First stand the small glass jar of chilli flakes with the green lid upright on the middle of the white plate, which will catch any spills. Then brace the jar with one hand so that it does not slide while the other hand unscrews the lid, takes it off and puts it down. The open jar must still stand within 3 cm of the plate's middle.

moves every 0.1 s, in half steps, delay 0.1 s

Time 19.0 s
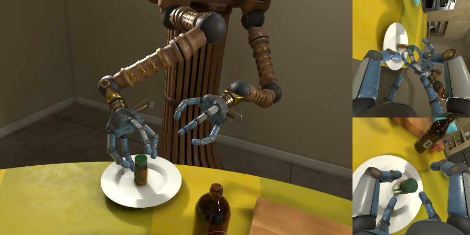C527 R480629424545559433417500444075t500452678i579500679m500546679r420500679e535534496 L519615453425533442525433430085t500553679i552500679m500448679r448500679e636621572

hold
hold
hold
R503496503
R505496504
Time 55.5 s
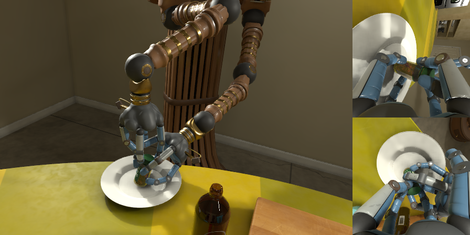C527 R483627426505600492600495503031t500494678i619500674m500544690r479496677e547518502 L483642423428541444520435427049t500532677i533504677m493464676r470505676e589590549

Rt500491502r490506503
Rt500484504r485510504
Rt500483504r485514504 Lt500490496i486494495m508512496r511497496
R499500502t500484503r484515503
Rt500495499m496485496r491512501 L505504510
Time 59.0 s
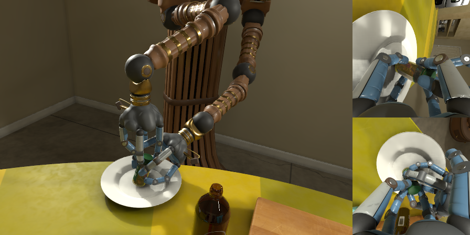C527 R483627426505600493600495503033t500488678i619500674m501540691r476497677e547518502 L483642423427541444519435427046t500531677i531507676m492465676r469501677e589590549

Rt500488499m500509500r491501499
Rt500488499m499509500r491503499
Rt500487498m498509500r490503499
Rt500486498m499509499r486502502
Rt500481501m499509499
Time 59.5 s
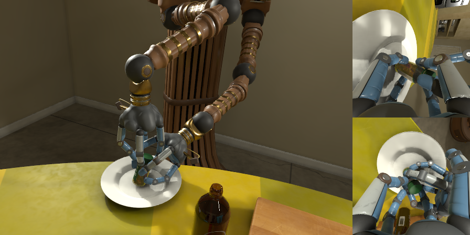C527 R482627426504600492600496503053t500474676i619500674m501546690r465499676e547518502 L483642423428541444519435427045t500530677i530507676m492465676r469500677e589590549

Rt500483503m499509499r492500503
Rm499509499
Rm499509499
Rt500499500m499509498 Li487492495m507514495
hold
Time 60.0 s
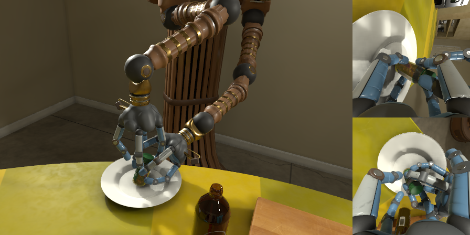C527 R482627426504600492600496503074t500455679i619500674m501548688r455500679e547518502 L483642423427540444520435427045t500529677i530507676m492465676r470500677e589591549

Rm499509498
Rm498509498 Lt500494498i490496496m504511496r510501496
Rm498509498 L499502508t500498499i497498499m502504499r504500499
Rm497509498 L499500508t500501500i501500500m500499500r500500499
Rm496509497 L497496509t500501500i502500500r499500499
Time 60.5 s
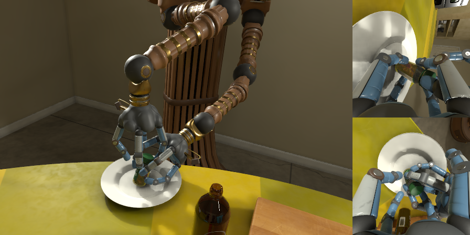C527 R482628426504600492600496503074t500455679i619500674m501549684r455500679e547518502 L483642423427540444520435427046t500530677i530507676m491465677r468500678e590591549

Lt500502500i502499500m501498500r499500499
Rm496509497 L496492511t500502499i503499500m501498500r499500499
Rm497509497 L494492511t500508500i507498501m502493500r495500500
Rm498509497 L494492511t500516501i516495502m505486501r487501501
R508496501m499511498 L495492509t500520501i516494502m506486501r482501501
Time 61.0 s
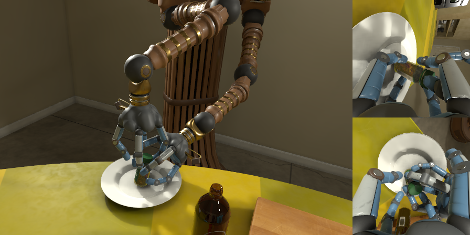C527 R482627426504600492600496503072t500455679i619500674m499547678r455500679e547518502 L483641423427540444520435427058t500537677i536507677m493460677r464499677e591591549

Rm501508501 Lt500517501i513496502m505491502r488501502
Rm501506503 Lt500511500i511495501m503497501r495500501
Rm502505503 L497498507i510495501m503498501
Li509494501
Lt500499501i509493501
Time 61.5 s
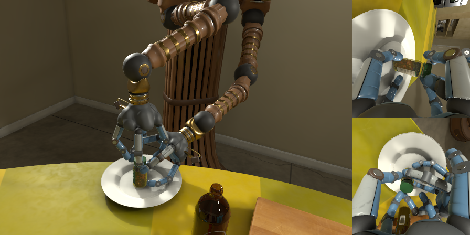C527 R482626426506600492600494503072t500455679i619500674m500546677r455500679e546517502 L483640424427539445520435427089t500557678i548503678m500449679r450500679e591591549

R506504502 Lt500497501
Lt500496501i508494501
Lt500495500
R506500502 Lt500496500i507495500m499501500
R504482501499500502500r500501500 Lt500496500m499502500
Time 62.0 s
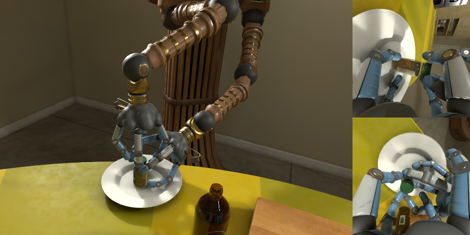C527 R482627426506599492600494503071t500455679i619500674m501546677r455500679e546517502 L483640424427540445520434427085t500553679i550500679m501449679r450500679e591591549

R503460499 Lt500497500
R503442493505500504500e496488500 L500500506497498501500t500497500i504497500m500501500
R503434486510500508500e491494497 L502498505496498505500i503498500
R498440482512500509500e487504495 L504496501497498507500i501499500
R497452484510502508500e484508492 L504496501497500507500t500501500i501500500
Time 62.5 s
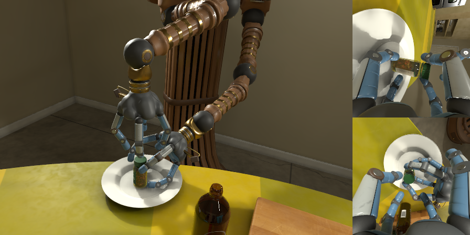C527 R482614423503600496600497503077t500455679i619500674m500551679r455500679e546513502 L482640423427538444521434428079t500549679i554497679m500450679r450500679e590590549

R497470490 L506496502495500507500i500501500
R501488498502500501500 L507494505495500509500i500501500
Li500501500
Li499501500
Li499501500
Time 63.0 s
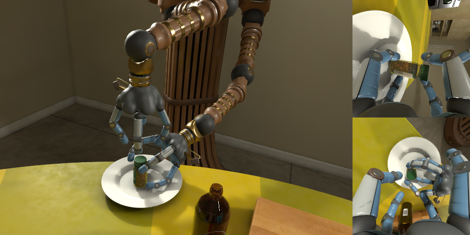C527 R481609421500600500600500503077t500455679i619500674m500552679r455500679e544513502 L482639422425533443524433430080t500550679i552498679m500450679r450500679e588592550

hold
Rm500501500r499500500 Li500501500
Rt500491503i505500498m500509502r486500503
Rt500470506i514500493m500527505r453500504
Rt500453504i517500491m500545503r424500493
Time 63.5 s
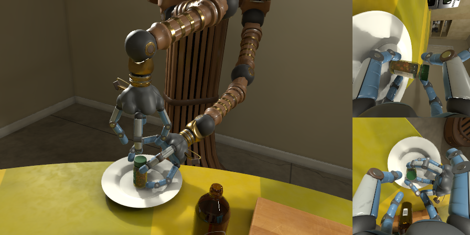C527 R481609421500600500600500503086t500450680i621500674m500556680r448500681e544513502 L482639422425533443524433430080t500550679i550500679m500450679r450500679e588592550

Rt500450498i518500488m500548498r417500478 Li500500499
Rt500463494i513500490m500534495r441500474
Rt500480495i511500492
Rr492500493
Rr497500497 Li502499501
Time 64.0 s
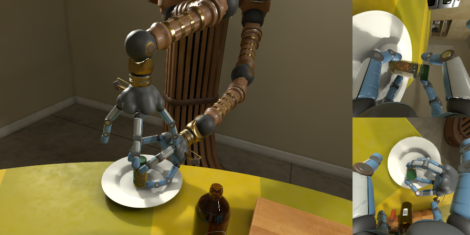C527 R481609421500600500600500503196t500391679i644500659m500608679r360500663e544513502 L482639422425533443524433430080t500550679i548501678m500450679r450500679e588592550

Rr497500497
Rt500506500m500497499r491500492 Li503499501
Rt500520505m500480505
Rt500535508m500478506
Rt500535506m500478504
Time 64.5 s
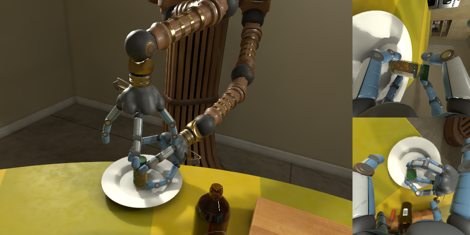C527 R481609421500600500600500503178t500402682i646500657m500600681r356500659e544513502 L482639422425533443524433430080t500550679i550500679m500450679r450500679e588592550

Rt500536503m500477503
Rt500532499m500477502
Rt500526497m500478500 Li502499500
Rt500518496m500478499
Rt500514494m500478498
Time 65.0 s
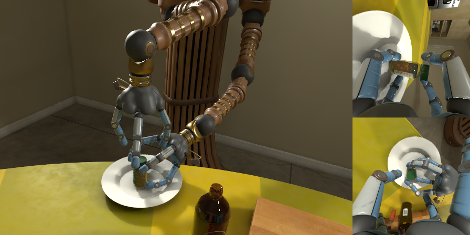C527 R481609421500600500600500503092t500454684i646500657m500565685r354500658e544513502 L482639422425533443524433430080t500550679i550500679m500450679r450500679e588592550

Rm500478496
Rm500479495 Li501499500
hold
hold
R502504505t500502499m500496498r500499500 L505496508502500501500t500494500i495499500m500505500r505500500
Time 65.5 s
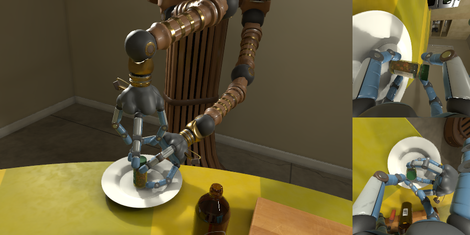C527 R481609421500600500600500503052t500465679i646500657m500537680r354500657e544513502 L482639422425533443524433430080t500550679i550500679m500450679r450500679e588592550

R502510505500502500500t500506498i497500503m500493497r502500501 L505496508504498500500i495500500
R502512505500504500500t500502500i500501500m500497500r500499500 L505498510t500494500i495500500m500505500r505500500
R502510505500504500500t500502499i499500501m500497499r499500499 L505496510503500499500t500494500i495500500m500505500r505500500
R502508505t500504498i496500503m500494498r500500499 L505498508t500494500i495500500m500505500r505500500
R502508505499502502500t500499501i501500499m500501501r497500497 L504498508t500494500i495500500m500505500r505500500
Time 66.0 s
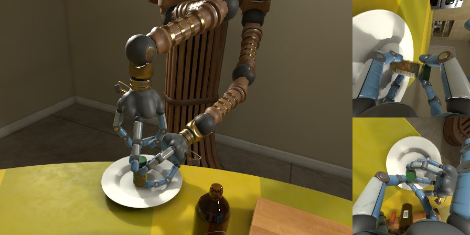C527 R482613422500600500600500500043t500469678i645500658m500531678r357500660e545515502 L483640422426535443524434428065t500541679i543500679m500456679r457500679e589592550

R502508505499504502500r496500496 Lt500494500i495500500m501500500r505500500
R502508505t500496502r495500496 L504498508t500494500i495500500m500498500r505500500
R500508504498502499500r495500496 Lt500500499i500499500r505500500
R500508504500502500500r496500496 L504498508t500497499i497500499m500504499r503500499
R500506504500502500500r498500498 L504500508t500494497i493500497m501509497r508500496
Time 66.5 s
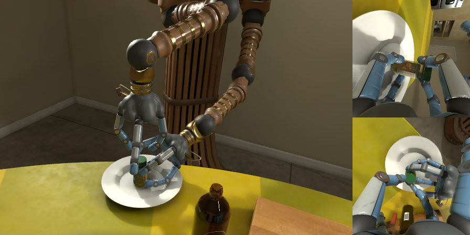C527 R482616422500600500600500498046t500467679i646500658m500532679r355500659e546517502 L483641422426535443524435428061t500537679i539500679m500457679r461500680e588592550

R502504505500502500500 L504500508t500490496i488500496m500513496r512500495
R502504505500502500500r496500497 L504500508t500490496i489499496m501512496r513500495
R503504503500502500500 L504500508
R501502503r498500498 L503500510i491498497
Lm501510497
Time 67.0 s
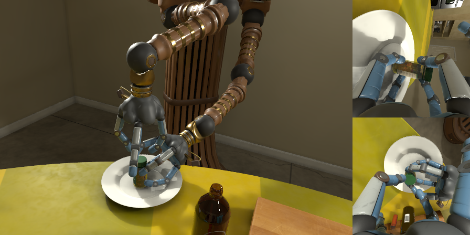C527 R482617423500600500600500496046t500467679i646500658m500532679r354500657e546518501 L483641422426535443524434428056t500536679i537501678m499460678r461500679e587591550

L504500508r513501495
hold
hold
R501510503498492499500
R500524504498486499500e491514495
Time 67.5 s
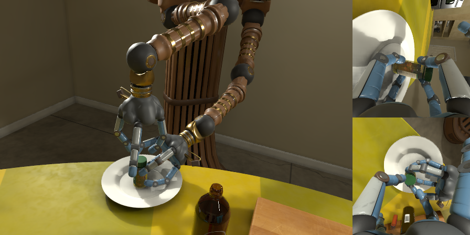C527 R482618423500600500600500497046t500467679i646500658m500532679r354500657e546518501 L483641422426535443524434428056t500536679i537501678m499461678r461500679e587591550

R500530504e488518491
R501526503e492522493
R503522503e494522493
R501518503e493518495
R501514503
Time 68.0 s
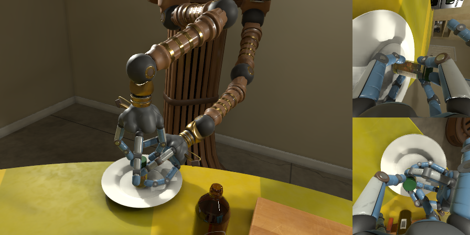C527 R482626423500600500600500502046t500467679i646500658m500532679r354500657e545521501 L483641422426535443524434428056t500536679i536501678m499461678r461500679e587591550

R501508503
R501502503
hold
hold
Rt500506500m499495500 Lt500485493i484497493m502518493r521502490
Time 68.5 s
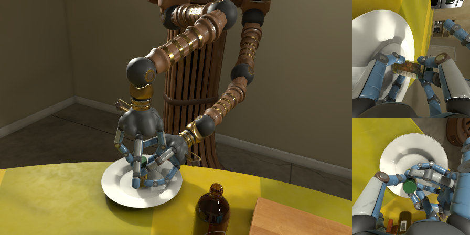C527 R482627423500600500600500502046t500467679i646500658m500532679r354500657e545523500 L483641422425535443524434428056t500536679i536501678m499461678r461500679e587591550

Lt499478489i474497487m502528487r531502484
Rt500506500m500494500 Lt499477488i472497486m502529486r533502483
Rt500501500m500494500 Lt499477489m503528487
Rt500502499m500498499 Li475495488m506527488
Rt500510495i497500503m500487493r504500503 Lt499478490r532504484
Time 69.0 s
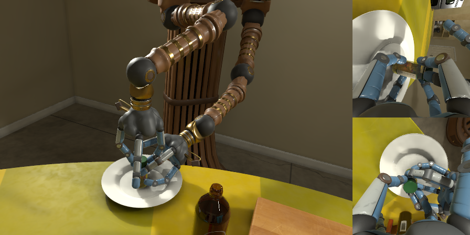C527 R482627423500600500600500502036t500472680i646500658m500528680r354500657e545523500 L483641422426535443524435428052t500534678i534503677m496463677r462499678e587591550

Rt500519490i492500506m500476486r507500506
Rt500524487m500469481r508500506
Ri492500506r508500506 Lt499478489i476493488m507526487r532505484
R501498503t500522488i492500506r508500506
Ri492500505r508500505 Lt499478489m508526487r532506483
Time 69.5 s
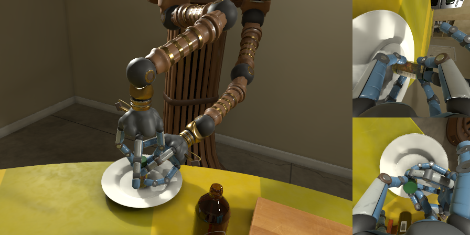C527 R482628423500600500600500502033t500474678i637500664m500526678r363500665e545523500 L483641422426535443524435428051t500534678i534503677m495464677r463499678e587591550

Ri492500505r508500505
Ri492500505r508500505
Ri492500505r508500505 Lt499478489i476492488m509526487r532507483
Ri492500505r508500505 Lt499478489m510526487
Ri491500504r509500504 Lt499478489
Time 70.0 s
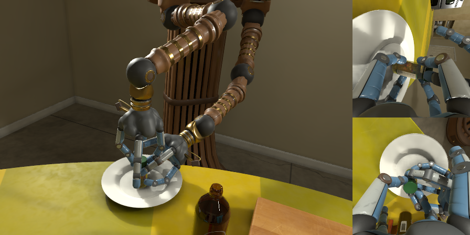C527 R482628423500600500600500502033t500474678i625500673m500526678r375500672e545523500 L483641422426535443524435428051t500534678i534503677m496464677r463500678e587591550

Ri493500504r508500504 Lt499478489i476491488r532508483
Rt500530481i496500502m500458470r505500502 Lt499469482i463492478m510539477r544507473
Rt500534477i498500501m500453464 Lt499465479i458492473m510544472r549507467
R501498503500490500500t500535476m500452462r501500501 Lt498464478i457492472m510545471r550507466
R501498503500476500500i499500500 Lt498465478i457491472m511544471
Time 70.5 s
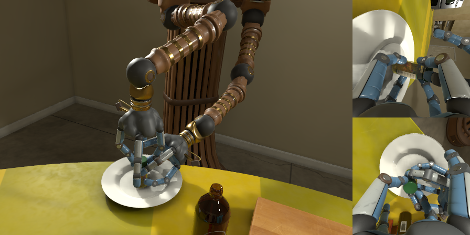C527 R482628423500600500600500503032t500475678i617500677m500526678r384500676e545523500 L483641422426535443524435428050t500534678i533504677m495464677r463499677e587591550

R499496502499466502500t500534477 Lt498465478m512544471r549508466
R500496500499464502500 Lt498465479i459489473
R500496500500464500500m507452462r501500500e485498494 Lt498465479m513544471r549509466
R499496497498462499500 Lt498465479
R499496497498470499500m511452462 Lt498465479m514544471
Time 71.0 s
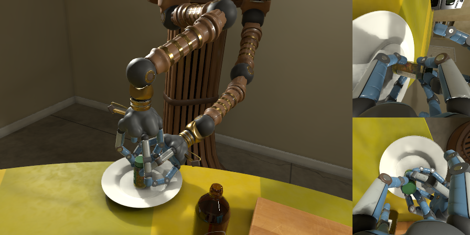C527 R481628423500600500594500533031t500476678i616500677m492526678r384500677e544522500 L483641422426535443524435428050t500534678i532504677m494465677r463500678e587591550

R501496498 Lt498465479i459489473m515544471
R503496497t499532478m516452462 Lt498465479r550509466
Lt498465479m516544471
Rt499532478m518452462 Lt498465479i459488474
R503496497498492499500t498532478 Lt498465478r550510465
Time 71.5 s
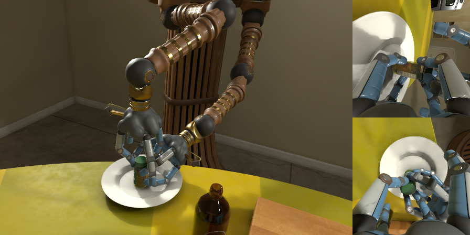C527 R481628423500600500591500541030t500477677i616500677m490526678r385500677e543521500 L483641422426535442525435428050t500534678i532504676m494465677r463500678e587591550

R504496495498488499500t498532478m518451461 Lt498465478m517544470
R505496493500484500500t498532478m519451461 Lt498465478
R505496491499482502500t498531478m520451461 Lt497465479i460488474m518544470r549510466
R505496493497486501500t498531479 Lt497465479m519544470
Rt497531479m521451461 Lt497465479i460488474m520544470
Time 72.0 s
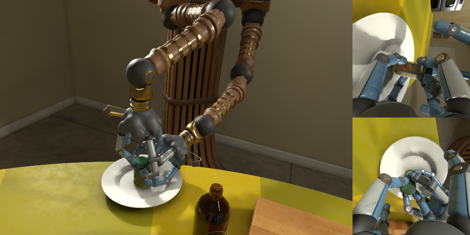C527 R481628422499600500587500550030t500477677i616500677m490526678r385500677e543522500 L483641421427535442526435428050t500534678i532503676m493465677r463501678e587591550

Rt497531479 Lt497465478m521544470
R504496495t497531479 Lt497465479r549510466
Rt497531479m519451460 Lt497465479m522544470
R507496494498492499500t497531479m520451460 Lt497465479
R507496494498488499500t497531479 Lt497465478r550511465
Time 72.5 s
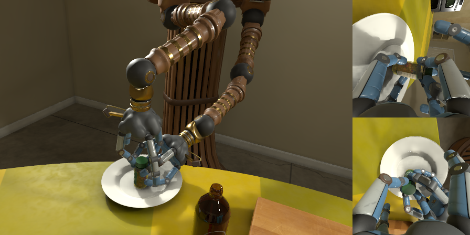C527 R481628422500600500587500550029t500477677i616500677m493526678r385500677e543522500 L483641421427535442526436428050t500534678i532503676m493465677r463501678e587591550

R507498492498484499500t497531479 Lt497465478m523544469
R508498490498482499500t496531479 Lt497465478m524544469
R510498491498484499500t496530479e487502495 Lt497465478i461487475
Rt500525482m488475481 Lt500464479i457496470m507544471r547498470
Rt500519487m486504512
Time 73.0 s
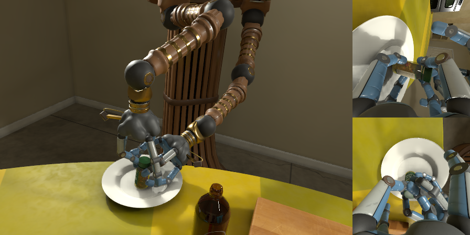C527 R480629421500600500581500558000t500492670i616500677m514483645r385500677e542522499 L484641421426534442527436428050t500535678i533504677m495465677r465501676e588592550

hold
R516490497t500518488m488502509
Rt500520486m488498503
R501498503500500500500t500522486m488495502 L502494507500500500500
Rt500523485m488494500
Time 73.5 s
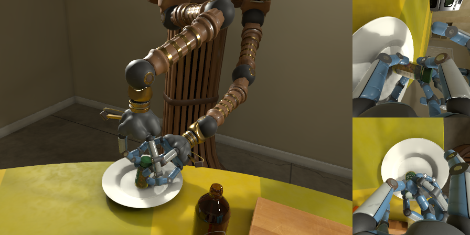C527 R480629421500600500581500559000t500498670i616500677m512483652r385500677e542521499 L485641421425533442527436428045t500533677i528508675m489468675r467495675e589592550

Rt500519486m488493498 Lm512539474r541511473
Rt500520484m488491495 Lm513538476r539514475
hold
R504498501t500518486m493492495 Lt500468480i462490473m514537476r538516475
R499494502t500512488i504500498m494499500r495500498 L501498509t500472485i468490480m514531483r532517481
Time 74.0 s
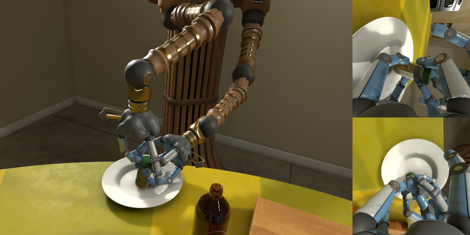C527 R480629421500600500581500559000t500500670i616500677m513482655r385500677e542521499 L485640421425533442527436428042t500532677i528508675m488470674r470490675e589592550

R492486499t500493499i517500491m495522515r483500491 Lt500478489i475489486m515523489r525518487
R492474499t500468506i521500487m495548524r481500489 L501496509t500483492i483489491m515516494r518519492
R495462502t500468507i522500486m492549524r479500487 Lt500486494i488488494m515510497r513520494
R502458505t500472506i517500487m492545519r482500487 Lt500488495i490487495m515507498r511519495
R509458505t500485502i511500492m493523506e499482504 Lt500489496i492487496m515505499r509518496
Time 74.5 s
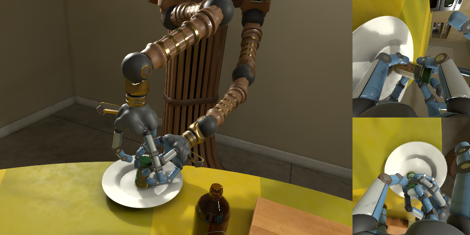C527 R478623421500600500581500559031t500472676i638500664m507523676r362500665e541519499 L485640421426534442527436428045t500534678i529508676m489470675r469492676e589592550

R519468507t500493502m495510502 Lt500490496i493487497m515503500r507516497
R528478506t500497501 Lt500490496i494487497r506516497
R523488507t500500501m498500500 Lt500491496m515502500r506515497
Rt500501501 Li495487497
Rt500502501m499499500 Li495488498r506514497
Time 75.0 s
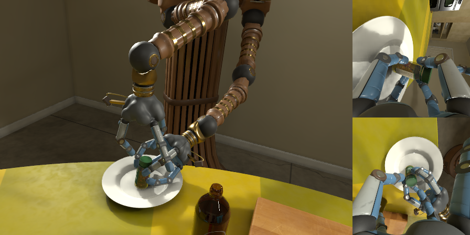C527 R483617422500600500581500559055t500463678i646500657m501537680r354500658e545514502 L485640421426534442527436428047t500534678i530507676m491468676r467493677e589592550

Li495488498m513503499
Rm499499499 Lt500492497i495488498r506513497
R503496503500510500500 L501496509501500498500
R500496504500522500500m500499500 L500496511502500494500i495488498m511504499r509510496
R498498506500530500500t500501500m500499500 L497494514504500489500t500494498m510505499r510505496
